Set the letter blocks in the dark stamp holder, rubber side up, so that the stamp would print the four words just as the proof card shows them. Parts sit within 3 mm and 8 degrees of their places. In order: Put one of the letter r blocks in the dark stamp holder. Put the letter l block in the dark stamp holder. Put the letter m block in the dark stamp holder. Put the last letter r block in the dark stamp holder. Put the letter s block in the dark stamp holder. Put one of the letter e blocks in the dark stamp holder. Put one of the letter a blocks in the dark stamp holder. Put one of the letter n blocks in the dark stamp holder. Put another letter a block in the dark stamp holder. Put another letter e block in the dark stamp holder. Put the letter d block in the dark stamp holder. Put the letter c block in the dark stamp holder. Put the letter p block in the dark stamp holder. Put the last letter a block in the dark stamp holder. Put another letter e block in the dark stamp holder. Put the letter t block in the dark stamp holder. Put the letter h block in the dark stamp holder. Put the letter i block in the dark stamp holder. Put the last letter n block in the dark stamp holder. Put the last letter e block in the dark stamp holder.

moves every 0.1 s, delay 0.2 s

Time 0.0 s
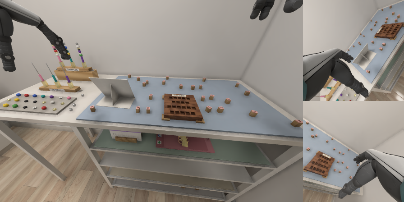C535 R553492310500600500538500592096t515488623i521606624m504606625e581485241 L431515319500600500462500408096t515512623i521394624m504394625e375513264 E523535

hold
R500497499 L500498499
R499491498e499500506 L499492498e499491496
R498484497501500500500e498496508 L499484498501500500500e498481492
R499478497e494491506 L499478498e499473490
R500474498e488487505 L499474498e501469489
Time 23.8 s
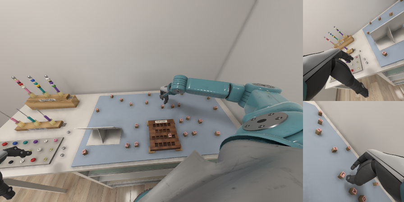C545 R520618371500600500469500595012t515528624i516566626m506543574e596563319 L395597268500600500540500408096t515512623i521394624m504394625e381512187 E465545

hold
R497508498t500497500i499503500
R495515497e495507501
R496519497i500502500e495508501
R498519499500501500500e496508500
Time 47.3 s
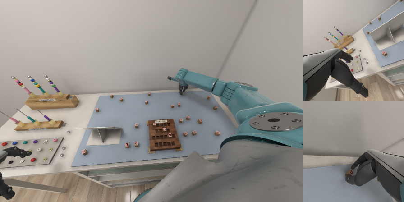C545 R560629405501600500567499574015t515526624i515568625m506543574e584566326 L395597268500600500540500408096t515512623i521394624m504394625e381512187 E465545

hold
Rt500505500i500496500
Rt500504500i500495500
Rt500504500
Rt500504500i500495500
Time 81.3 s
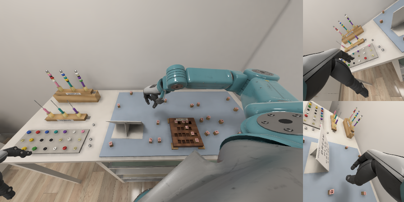C545 R500597342500600500427500568012t515528624i516565626m506543574e591554326 L395597268500600500540500408096t515512623i521394624m504394625e381512187 E465545

R501500500 B508503536
B505502523
hold
hold
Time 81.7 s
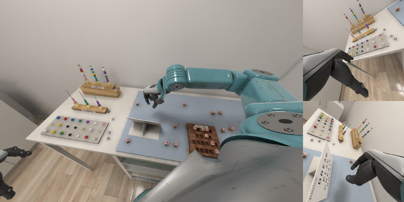C545 R500597342500600500427500568012t515528624i516565626m506543574e592554326 L395597269500600500540500408096t515512623i521394624m504394625e382512187 E465545

hold
hold
hold
R500502507500505500500t500498500i500503500
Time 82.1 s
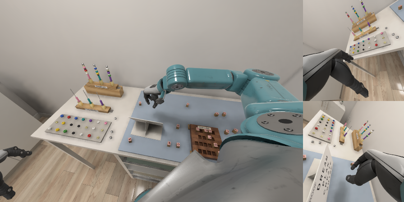C545 R500597342500600500427500568012t515528624i516565626m506543574e591554326 L395597269500600500540500408096t515512623i521394624m504394625e381512187 E465545

R501505516500511500500
R502508528500519500500t500498500
R503511538500525500500
R503513546500531500500
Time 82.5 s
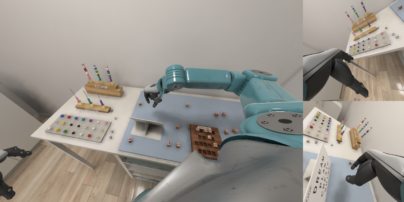C545 R500598346500600500432500573014t515526624i516567626m506543574e590555327 L395597269500600500540500408096t515512623i521394624m504394625e381512187 E465545

R503514551501534500500
R503514553501535500500
R503515553501536500500
R503515553501536499500e460510510
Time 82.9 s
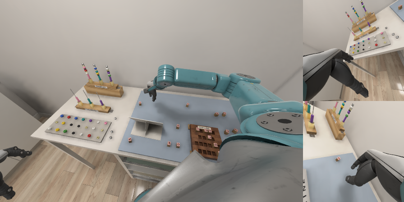C545 R501603365500600499470501595015t515525624i516568626m506543574e582560330 L395597269500600500540500408096t515512623i521394624m504394625e381512187 E465545

R503515552501535499500
R503515549501532500500
R503517543501529500500
R502514534501523500500
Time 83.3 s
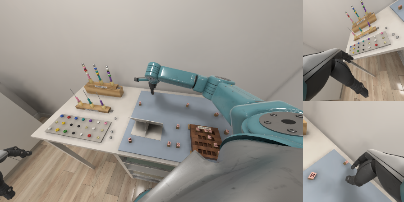C545 R503610388500600499523501597015t515525624i516568626m506543574e565565334 L395597269499600500540500408096t515512623i521394624m504394625e381512187 E465545

R501511525501516499500
R501508515501510499500
R501506507502505500500
R500504503
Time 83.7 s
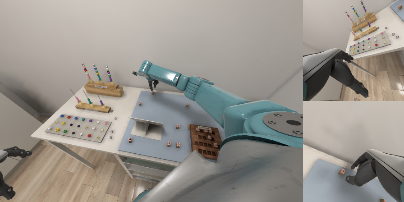C545 R504616403500600499555501584015t515525624i516568626m506543574e547566335 L395597269499600500540500408096t515512623i521394624m504394625e381512187 E465545

hold
R500501500500500500500
hold
R500500500
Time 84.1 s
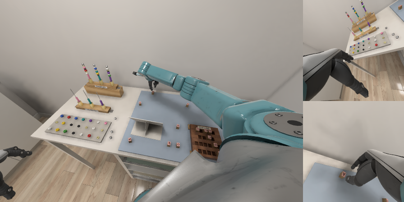C545 R504618405500600500559500581015t515525624i516568626m506543574e544566335 L395597269500600500540500408096t515512623i521394624m504394625e381512187 E465545

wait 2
R498507502500501500500t500498500i499502500
R497515503500502500500
R497519502500502500500
R499519501
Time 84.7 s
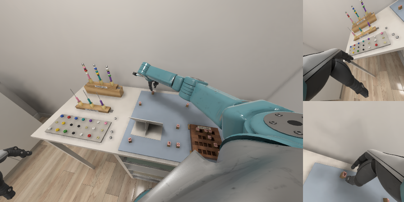C545 R503620405500600500560500580017t515525624i515569626m506543574e543566335 L395597269500600500540500408096t515512623i521394624m504394625e381512187 E465545

R500516501
R500511501
R500506500
hold
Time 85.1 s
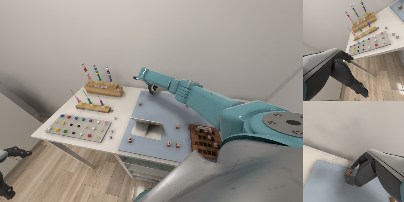C545 R503628406500600500561500579018t515524624i515570626m506543574e538569333 L395597269500600500540500408096t515512623i521394624m504394625e381512187 E465545

hold
hold
Rt500505500i500494500
hold
Ri500494500
